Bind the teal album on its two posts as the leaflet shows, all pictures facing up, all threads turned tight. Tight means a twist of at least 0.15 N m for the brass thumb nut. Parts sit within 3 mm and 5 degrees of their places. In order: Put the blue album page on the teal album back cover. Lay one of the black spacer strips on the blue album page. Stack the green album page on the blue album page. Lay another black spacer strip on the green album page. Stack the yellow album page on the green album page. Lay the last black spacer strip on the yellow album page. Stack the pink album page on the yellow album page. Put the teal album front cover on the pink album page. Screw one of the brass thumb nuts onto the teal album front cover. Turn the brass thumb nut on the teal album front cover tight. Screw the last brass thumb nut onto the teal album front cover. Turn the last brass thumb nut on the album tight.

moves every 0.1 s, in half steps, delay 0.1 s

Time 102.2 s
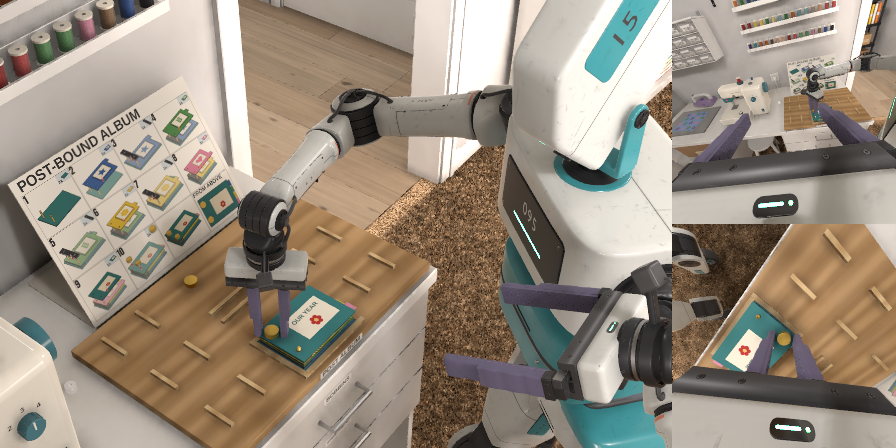C541 R468803525500600500400500498034e505736590 L537698433421537549555506583128e600741369

R500500500500392500500
R500500500500392500500
R500500500500392500500
R500498500500392500500
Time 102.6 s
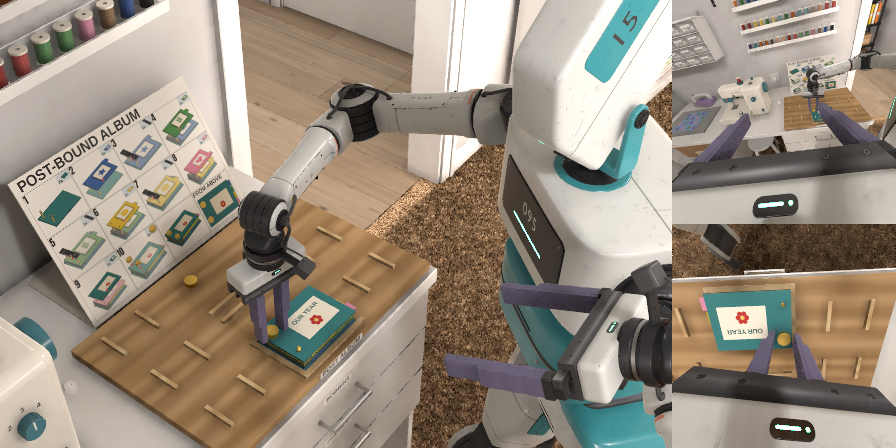C541 R468803525500600500434500425034e504734590 L537698433421537549555506583128e600741369

R500500500500400498478
R500500500500430500500
R500500500500464500500
hold
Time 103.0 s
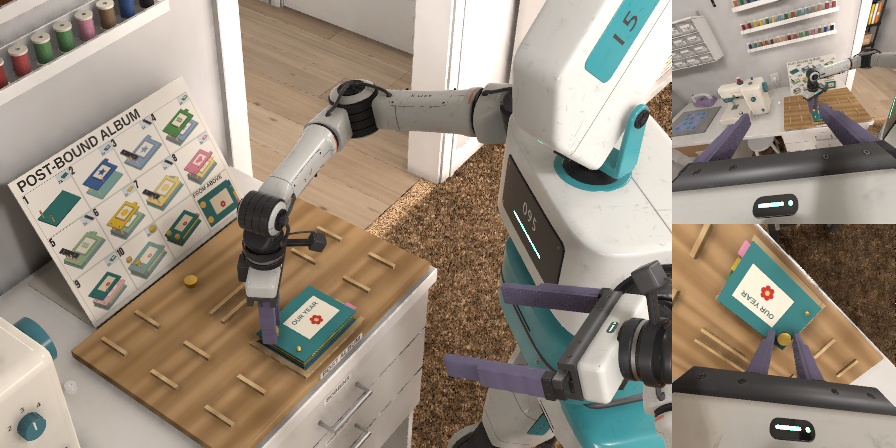C541 R467803525500600500497500400034e504733591 L537698433421537549555506583128e600741369

R500500500500498500500
hold
hold
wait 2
R500500500502542500500
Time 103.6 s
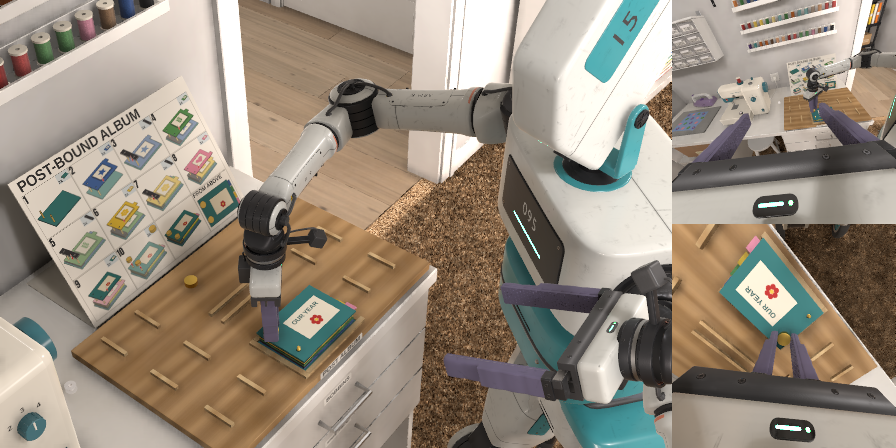C541 R468803525500600500503500400024e504732591 L537698433421537549555506583128e600741369

R500500500502584500500
R500500500500598500500
R500500500500598500500
R500500500500600500500
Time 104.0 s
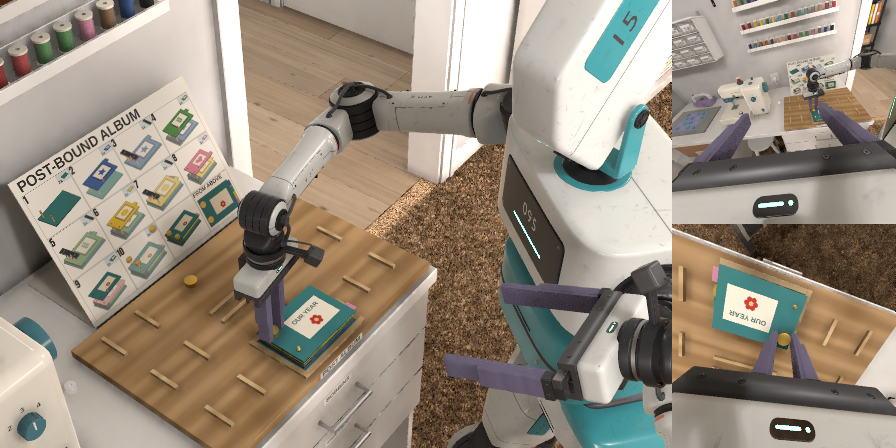C541 R467803525500600500447500415024e504734590 L537698433421537549555506583128e600741369

R500500500500600500500
R500500500500600500500
R500500500500600500500
R500500500500600500500
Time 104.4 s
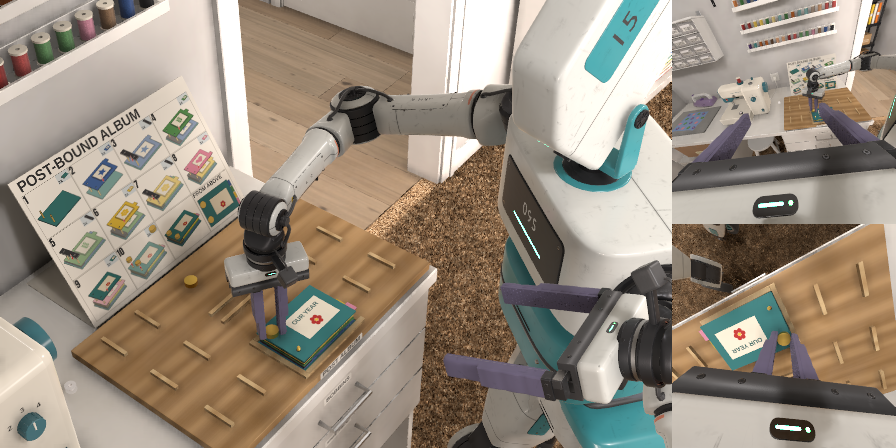C541 R467803525500600500403500475024e504736590 L537698433421537549555506583128e600741369

R500500500500600500500
R500500500500600500500
R500500500500600500500
R502500500500600500500
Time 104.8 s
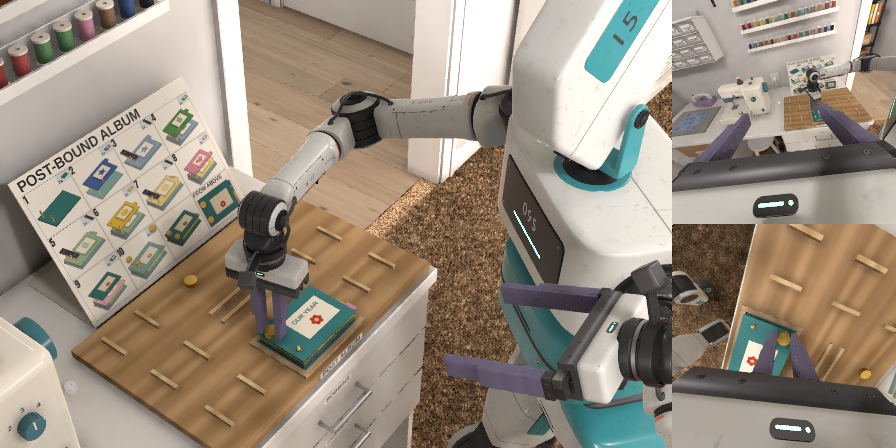C541 R467803525500600500412500548024e505738590 L537698433421537549555506583128e600741369

R502500500500600500500
R500500498500600500500
R500500498500598500500
R500500498500586500500
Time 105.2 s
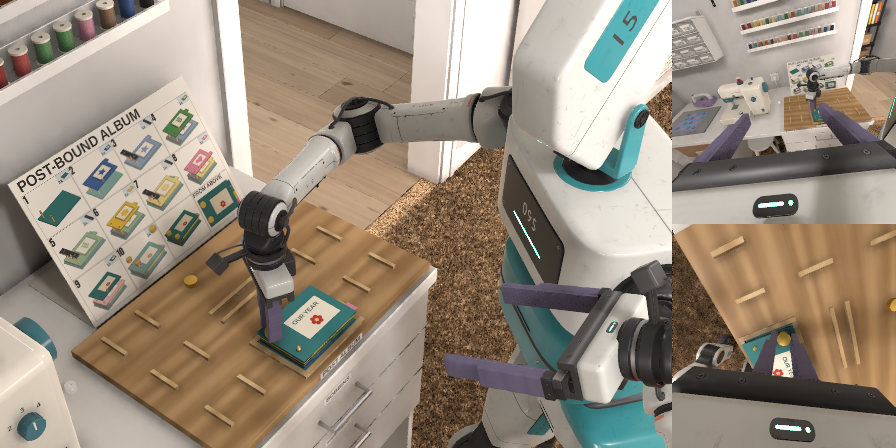C541 R467803525500600500469500595024e506741589 L537698433421537549555506583128e600741369

R500500498500572500500
R500500498500556500500
R500500498500542500500
R500500498498524500500
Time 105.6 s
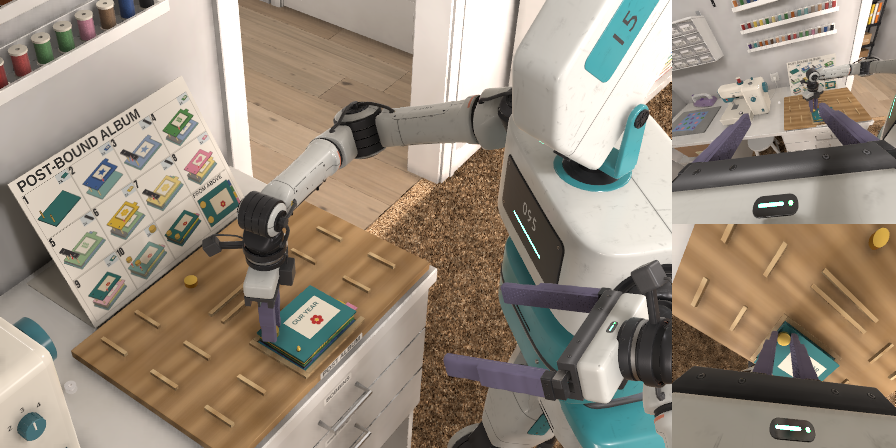C541 R467803525500600501517499599024e506743588 L537698433421537549555506583128e600741369

hold
R500500498
hold
R500500498500502500522
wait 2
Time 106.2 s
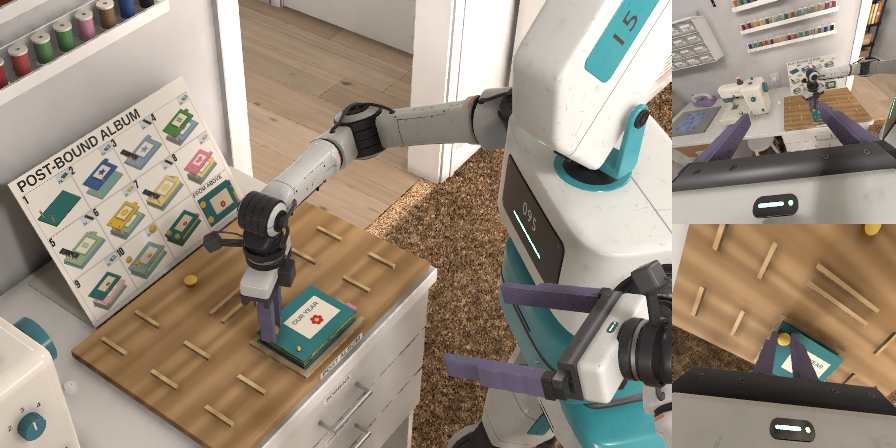C541 R467803525500600500524499597023e506743588 L537698433421537549555506583128e600741369

hold
hold
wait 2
R495484506500498500500
R489470511500492500500
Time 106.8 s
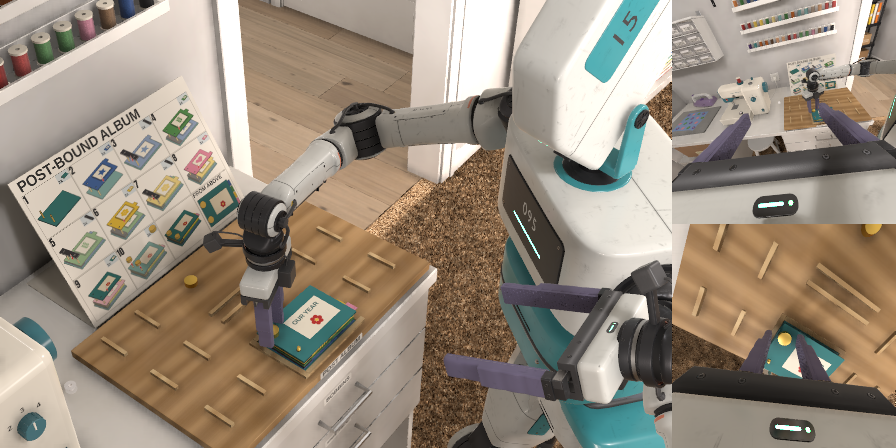C541 R468803524500600500524500597045e506743588 L537698433421537549555506583128e600741369

R480474518500472500500
R473488527500450500500
R464498534500436500500
R457504537500432500500
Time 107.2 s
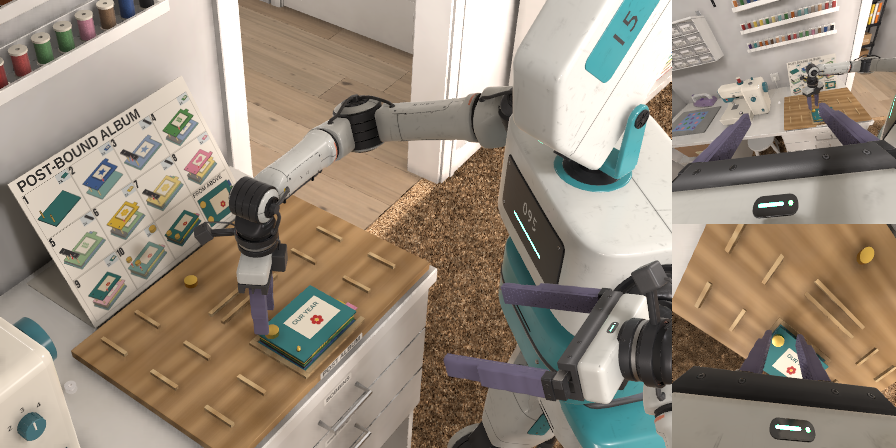C541 R464798528500600500503500600045e506740590 L537698433421537549555506583128e600741369

R455504539500432500500
R457506541500432500500
R457504541500430502500
R455504539500430502500
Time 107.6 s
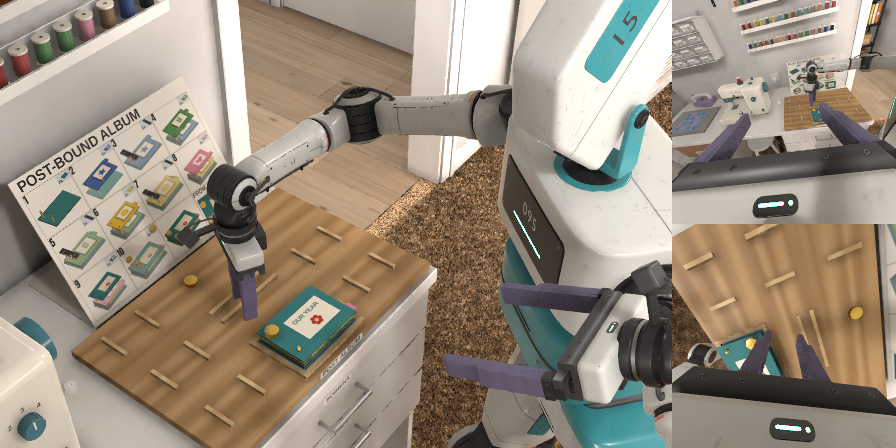C541 R454799537501600500454500589045e505736592 L537698433421537549555506583128e600741369

R455506539500432500500
R455506539500432500500
R457504539500430500500
R457504539500430502500
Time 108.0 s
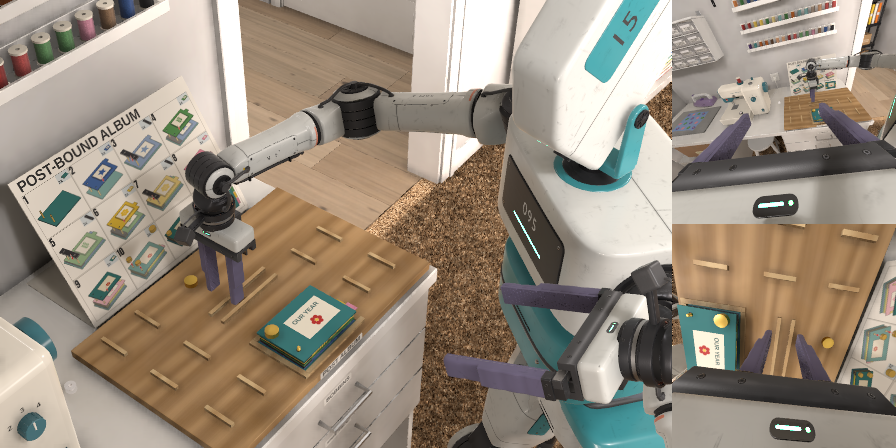C541 R445800546501600500416500554045e504734591 L537698433421537549555506584128e600741369

R455504541500432502500
R455506541500432500500
R457504539500432500500
R460504536500436502500
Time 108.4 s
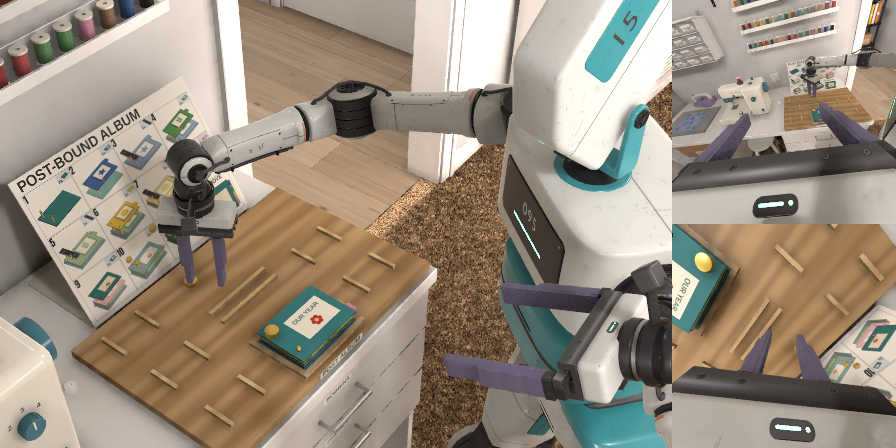C541 R435802555501600500400501505045e502732588 L537698433421537549555506584128e600741369

R467504528502448502500
R475502521502462502500
R486502513500478502500
R493500507500490500500
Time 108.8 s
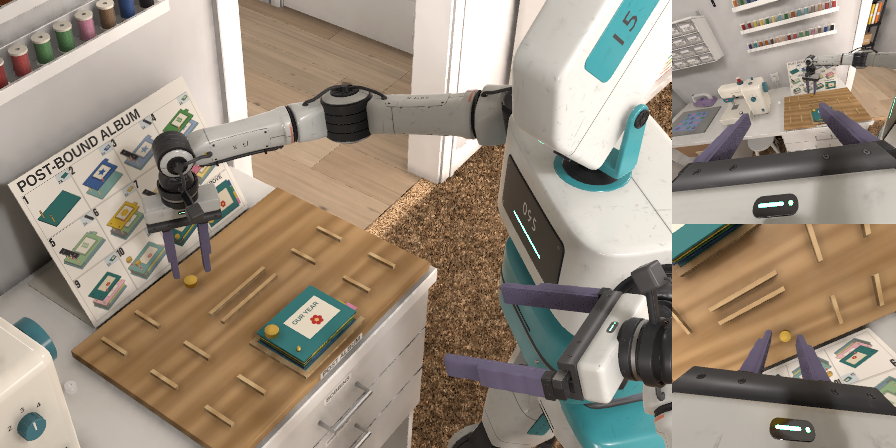C541 R428802561500600500406500466045e500730582 L537698433421537549555506584128e600741369

R496500504502496500500
R498500500
hold
hold
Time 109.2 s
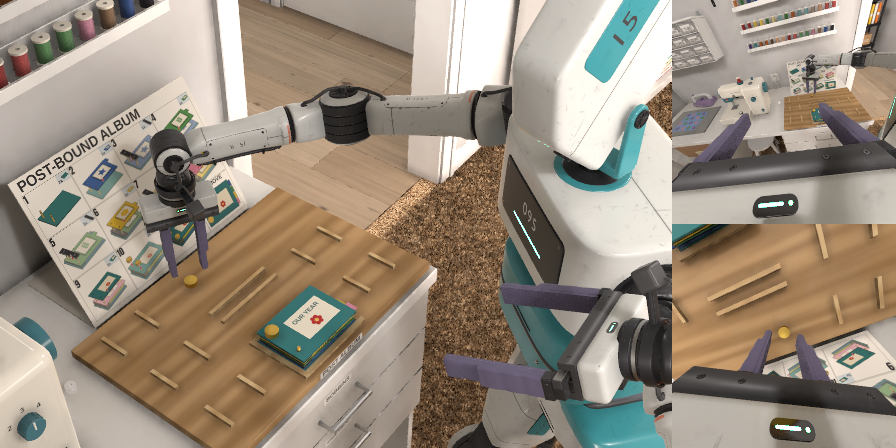C541 R427802562500600500408500461045e499729581 L537698432421537549555506583128e600741369

hold
R500516498
R500530498
R500534498
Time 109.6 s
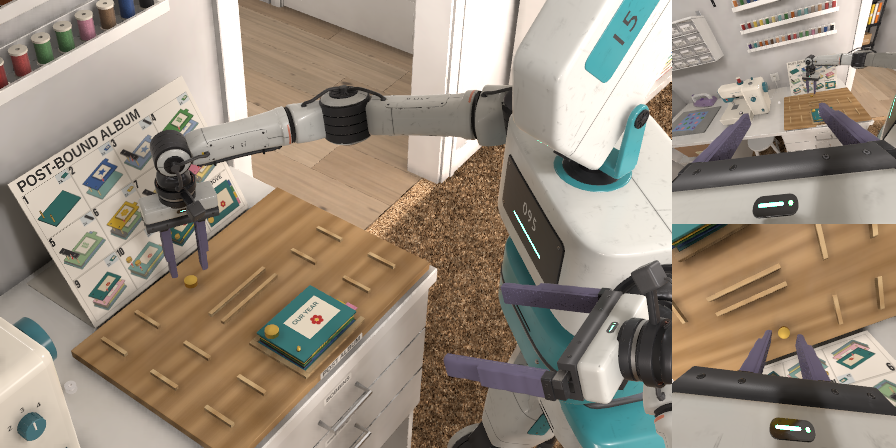C541 R427804562500600500408500461045e500730581 L537698433421537549555506583128e600741369

R500530500
R500522500
R500512498
hold
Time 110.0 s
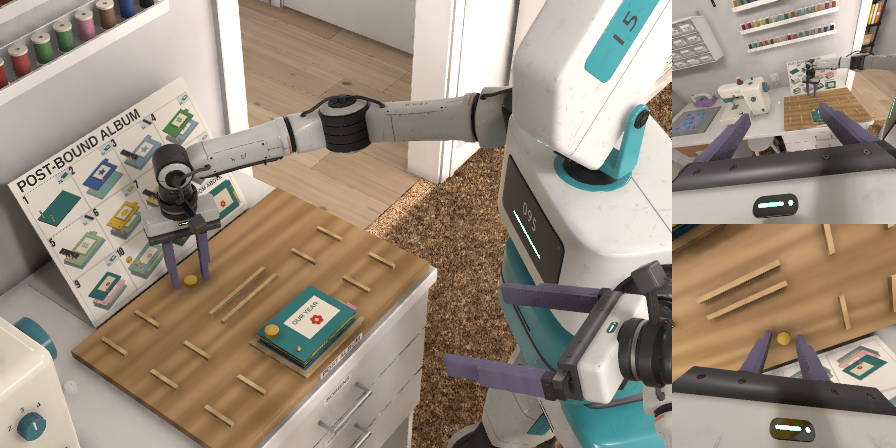C541 R427810562500600500408500461045e500733579 L537698433421537549555506583128e600741369

R500502500
R500500502500500500467
hold
R500500500
hold
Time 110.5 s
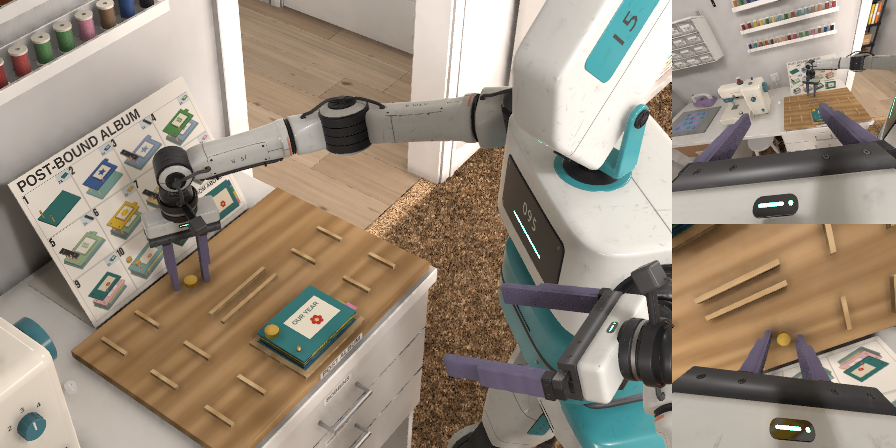C541 R427811562500600500408500461045e500733578 L537698433421537549555506583128e600741369

hold
hold
hold
hold
R500478500
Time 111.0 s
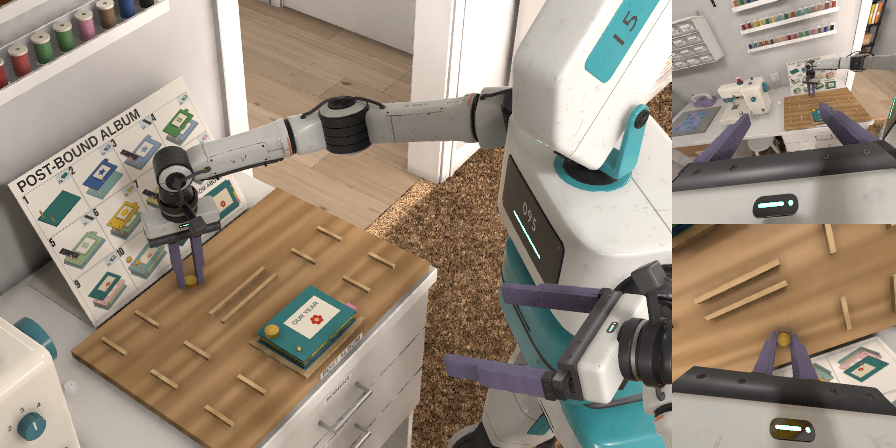C541 R427811562500600500408500461023e500733578 L537698433421537549555506583128e600741369

R502456498500496500500
R514444487498482500500
R529446475498466500500
R545462463500448500500
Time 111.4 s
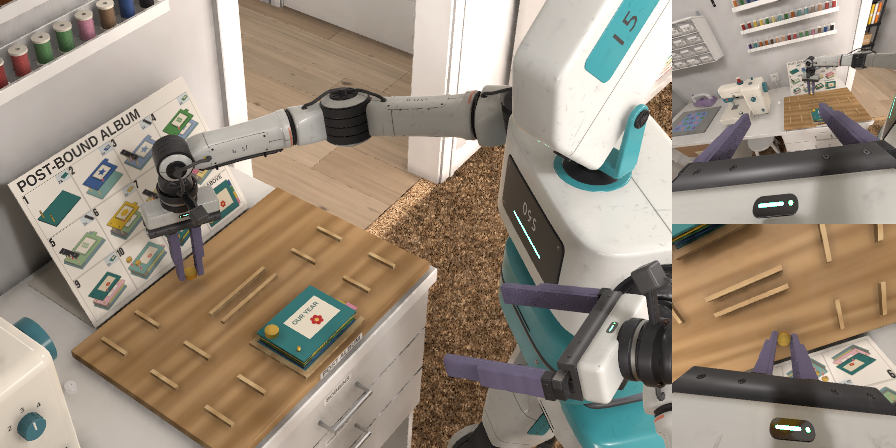C541 R428803561500600500410500456023e500730583 L537698433421537549555506583128e600741369

R554480454500434498500
R558488448500428498500
R560490447500428498500
R560490447500428498500
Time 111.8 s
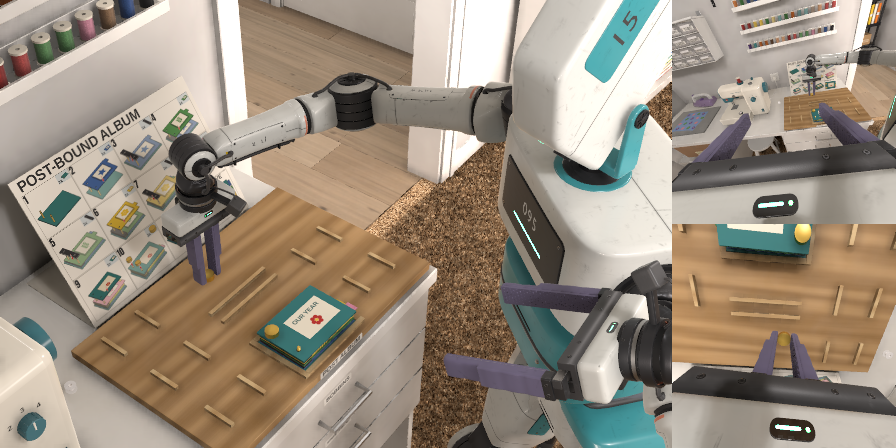C541 R439797551499600500439500420023e503729591 L537698433421537549555506583128e600741369

R558490448500428498500
R558488448500428498500
R558488448500428498500
R559488446498428498500
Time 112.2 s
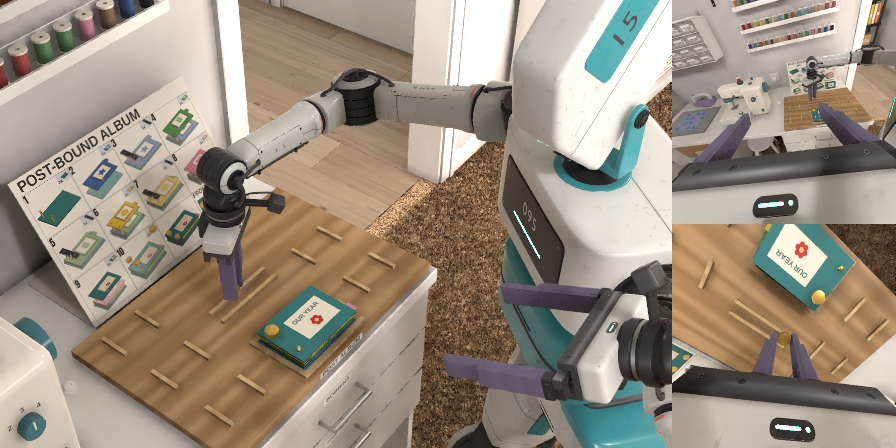C541 R452795540499600501490500400023e504729594 L537698433421537549555506583128e600741369

R559488446498428498500
R558488448500428498500
R558490448500428498500
R558490448500430500500
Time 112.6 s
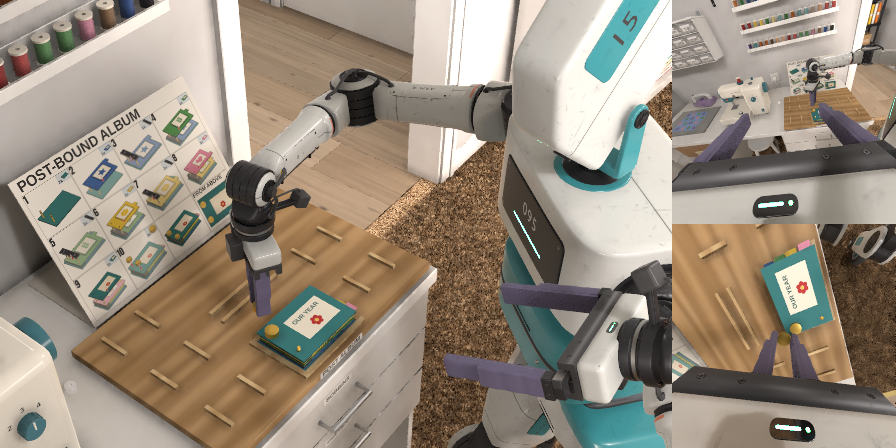C541 R465792528500600500544500410023e504728592 L537698433421537549555506583128e600741369

R556488450500432500500
R545490459500444498500
R534494470500458498500
R520496480500474500500
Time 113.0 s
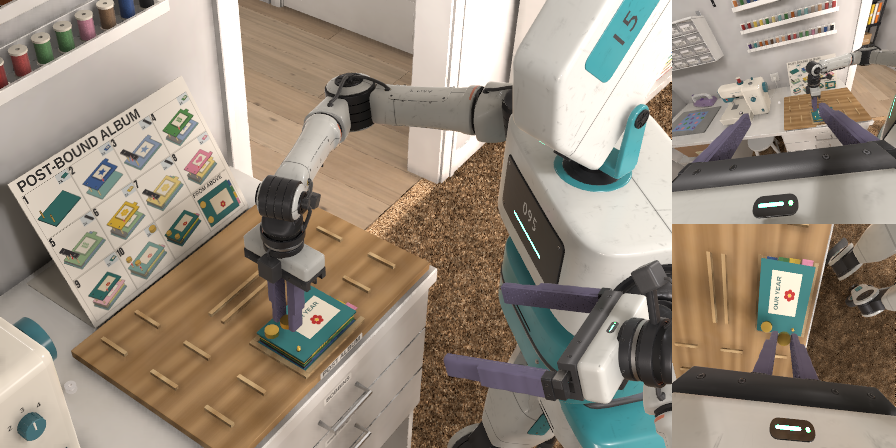C541 R476790517500600500582500442023e502728588 L537698433421537549555506583128e600741369

R511498491500488500500
R504500496
hold
hold
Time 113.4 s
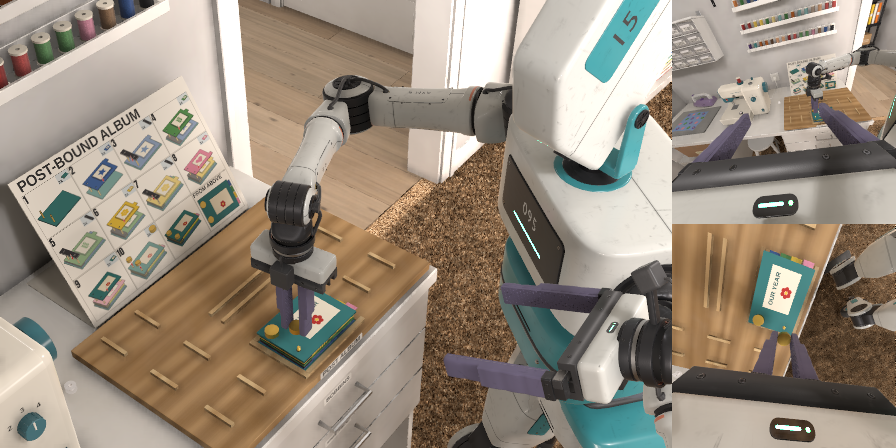C541 R479789515500600500588500453023e501728586 L537698433421537549555506583128e600741369

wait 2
R500516502
R502536504500498500500
R502546504
R502544504
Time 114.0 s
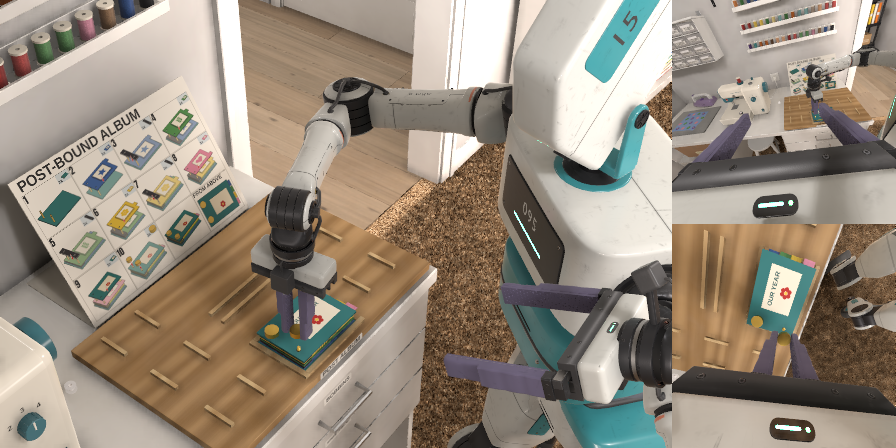C541 R479793515500600500589500454023e501729586 L537698433421537549555506583128e600741369

R502536504
R500524502
R500516500
R500510498
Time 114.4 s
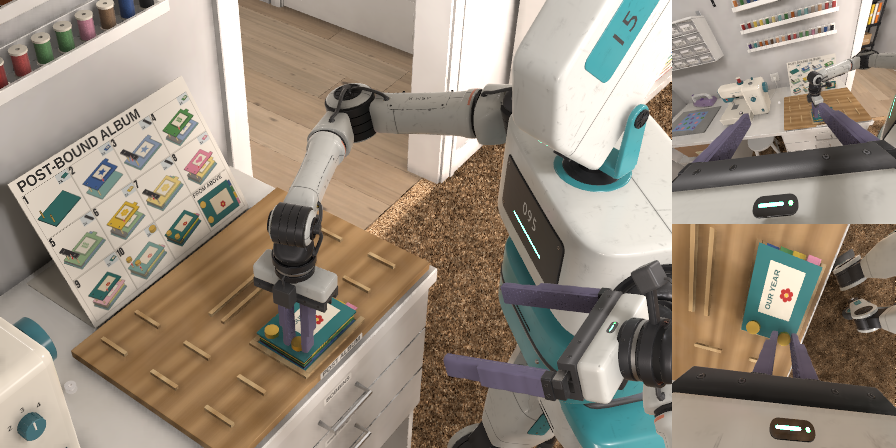C541 R480801516500600500589500454023e502733587 L537698433421537549555506583128e600741369

R500506498
hold
hold
R500502500498546500500
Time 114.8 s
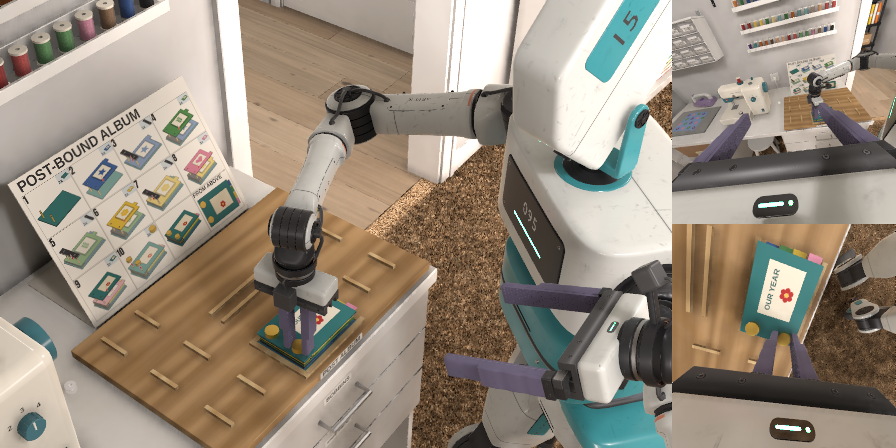C541 R480802516500600500589500454023e502733587 L537698433421537549555506583128e600741369

R500502500498592500500
R500502500500610500500
R500502500500610500500
R500502500500608500500
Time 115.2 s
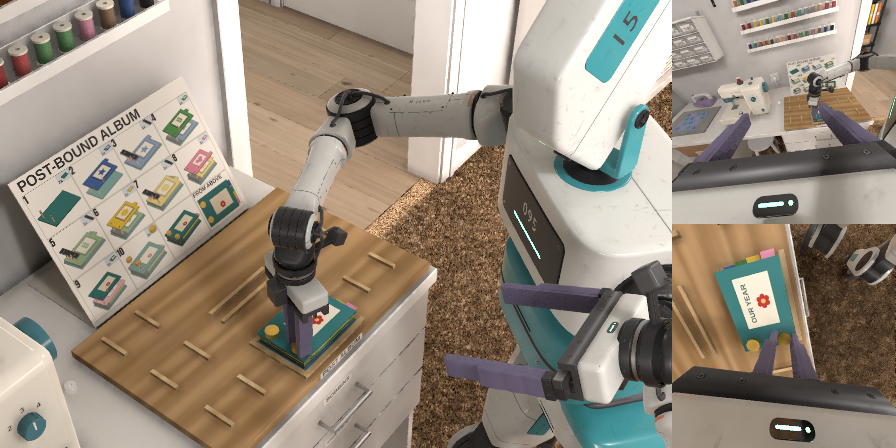C541 R480802516500600500543500410023e503735587 L537698433421537549555506583128e600741369

R500502500500610500500
R498502500500610500500
R498502500500608500500
R500502500500608502500
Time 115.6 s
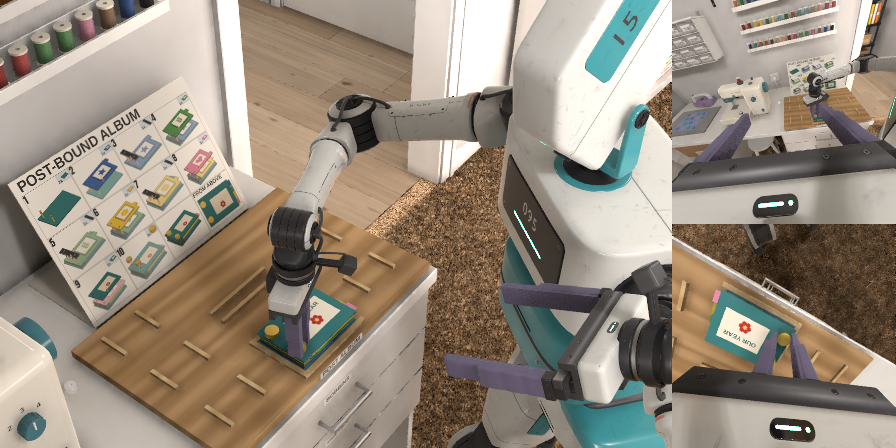C541 R480802516500600500463500407023e503738586 L537698433421537549555506583128e600741369

R500502500500610502500e508524499
R500502500500610500500
R500502500498610500500
R500502500498608500500
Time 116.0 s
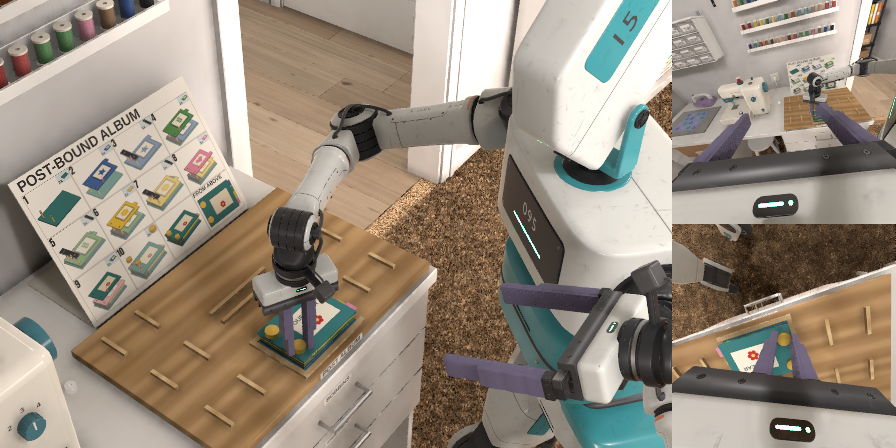C541 R480802515500600500406500465023e505742586 L537698433421537549555506583128e600741369

R500502500500608500500
R500502500500610500500
R500502500500610500500
R500502500500608500500
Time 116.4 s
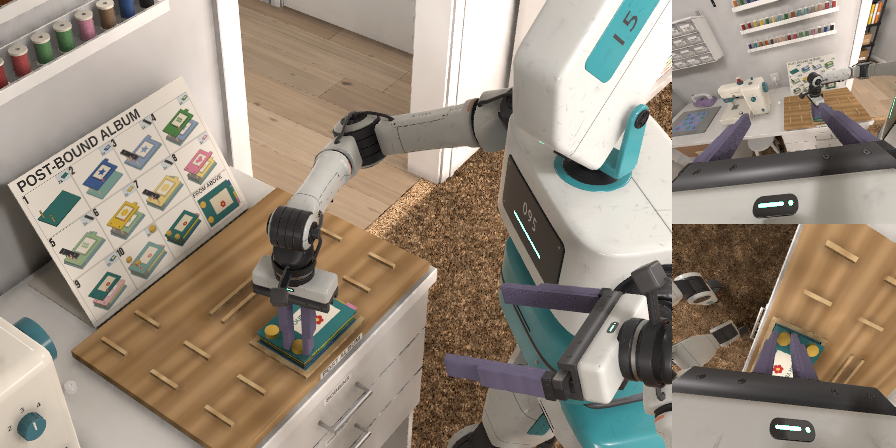C541 R479802515500600500411500545023e506745585 L537698433421537549555506583128e600741369

R500502500500608500500
R500502500500610500500e502504498
R500502500500610500500
R502502500500608500500e500500500
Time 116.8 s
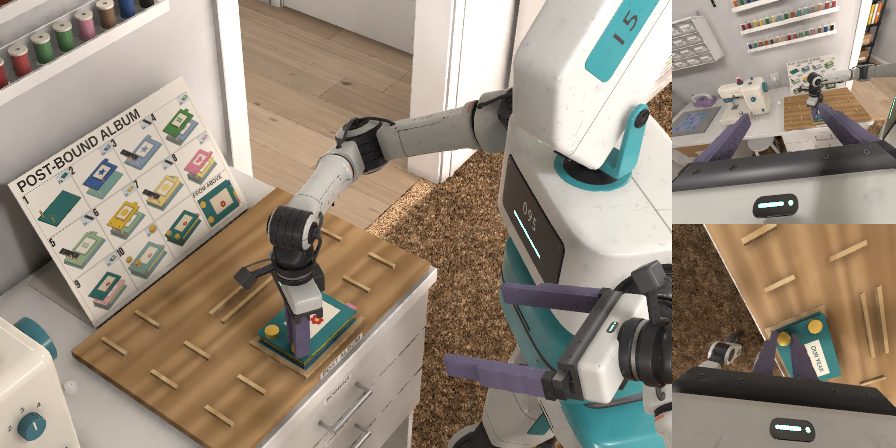C541 R479802516500600500473500596023e507748584 L537698433421537549555506583128e600741369

R502502500502608500500e498496500
R500502500500610500500
R500502500500610500500e498498500
R500502500500608500500
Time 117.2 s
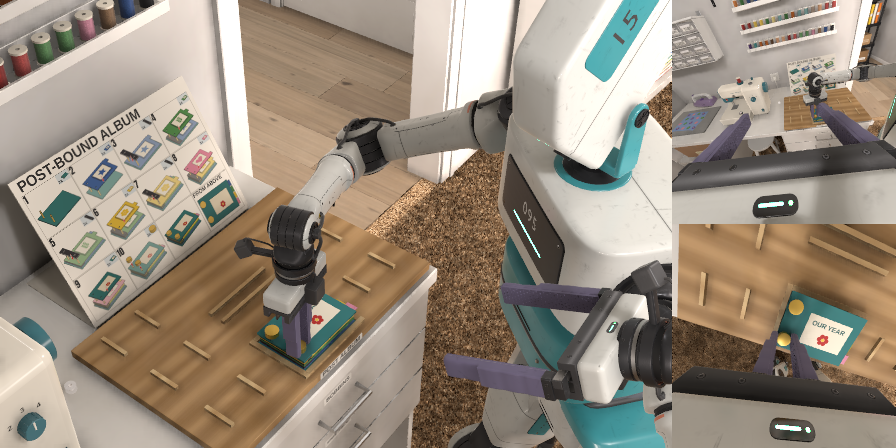C541 R479802516500600500552500585023e507749584 L537698433421537549555506583128e600741369

R500502500500608500500
R500502500500610500500
R500502498500604500510
R500502498500572500500
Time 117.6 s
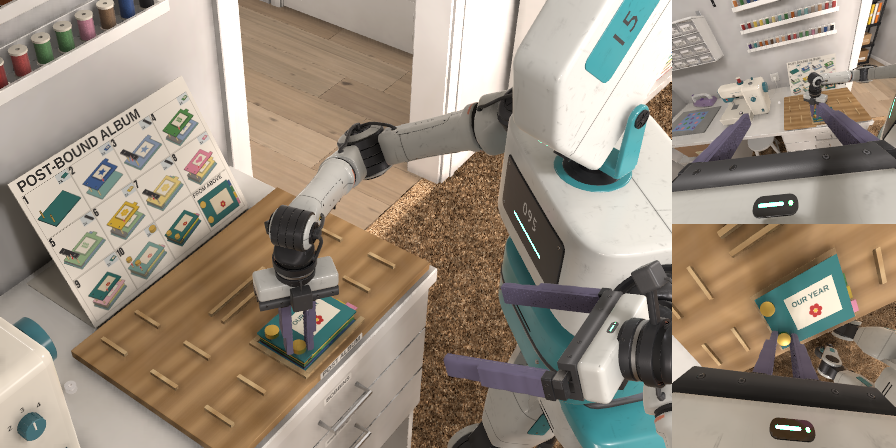C541 R480802516500600500598500520023e508751584 L537698433421537549555506583128e600741369

R500502498500536500500
R500500500500512500500
hold
hold
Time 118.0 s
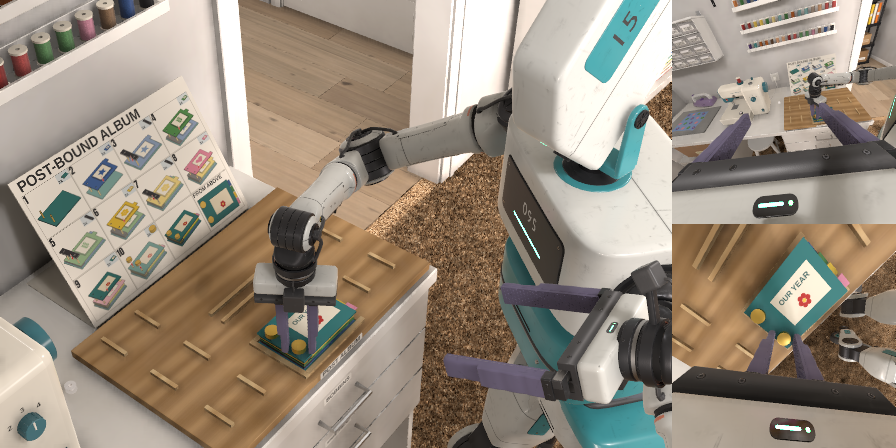C541 R480803516500600500600500495033e509753583 L537698433421537549555506583128e600741369

hold
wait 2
R500500500500456500500
R500500500500410500500
R498500500500394500500
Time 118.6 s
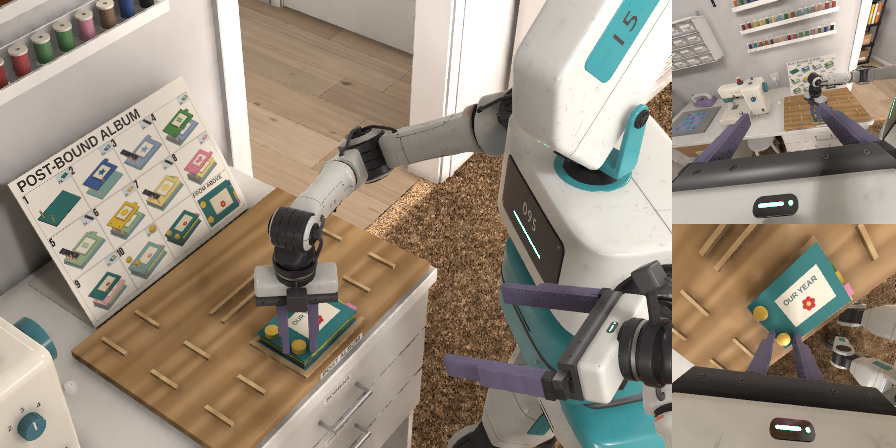C541 R480803516500600500598500518033e509752583 L537698433421537549555506583128e600741369

R500500500500392500500
R500500500500392500500
R500500500500392500500
R498500500500392500500
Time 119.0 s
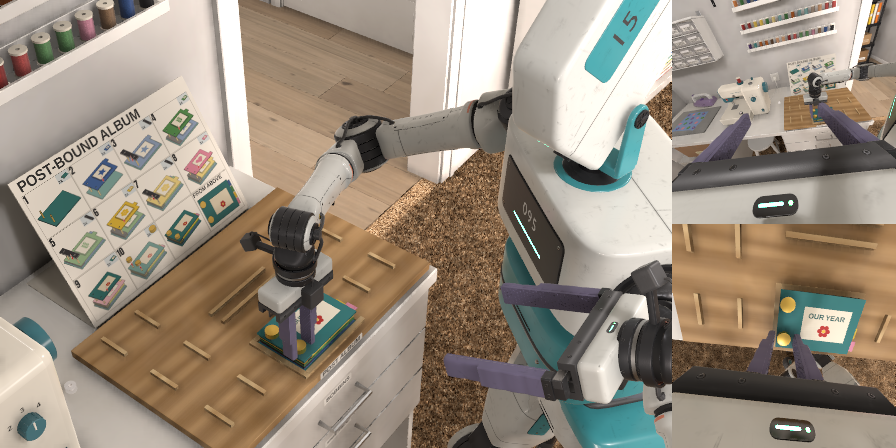C541 R480803516500600500554500584033e507747585 L537698433421537549555506583128e600741369

R500500500500392498500
R500500500500392498500
R500498500500392500500
R500498500498392500500
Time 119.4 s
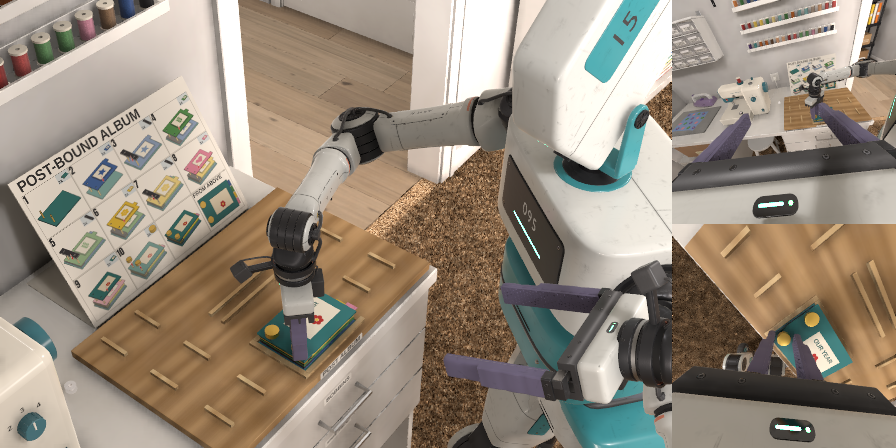C541 R479803516500600501476499597033e505743585 L537698433421537549555506583128e600741369

R500500500498392500500
R500502500500394500500
R500500500500392500500
R500498500500392500500
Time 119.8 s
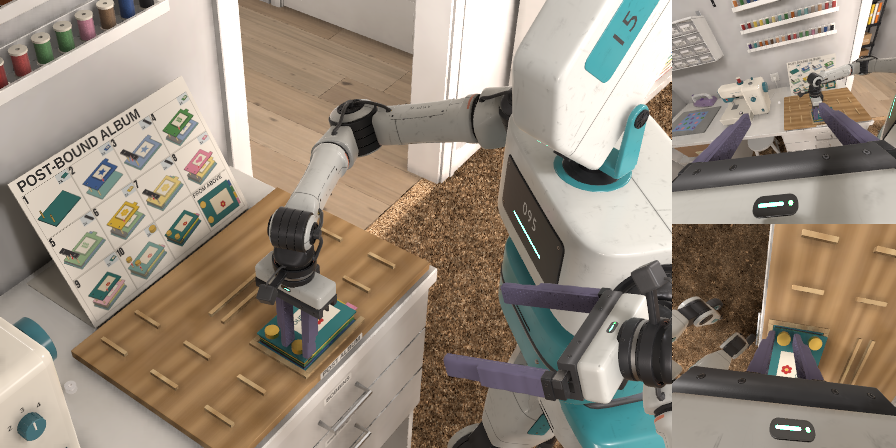C541 R479803516500600500413500549033e504740586 L537698433421537549555506583128e600741369

R500498500500392500500
R500500500500392500500
R500500500500392498500
R500500500500392498500
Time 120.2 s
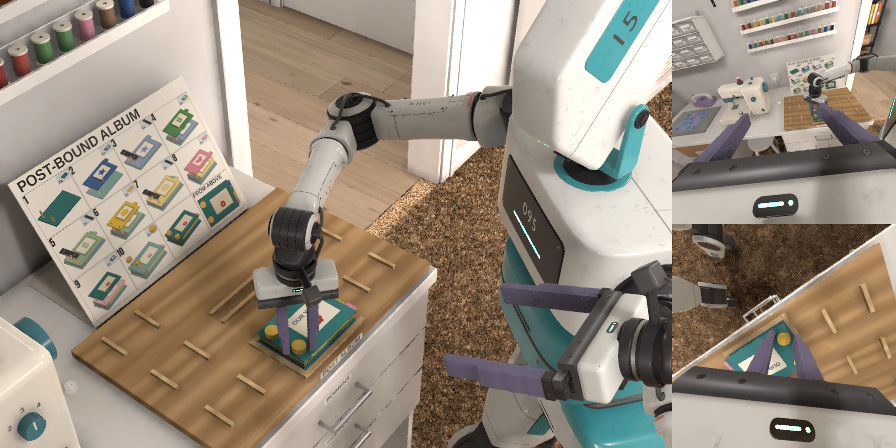C541 R480803516500600500405500470033e503737587 L537698433421537549555506583128e600741369

R500500500500392500500
R500500500500394500500
R500500500500394500500
R500500500500392500500
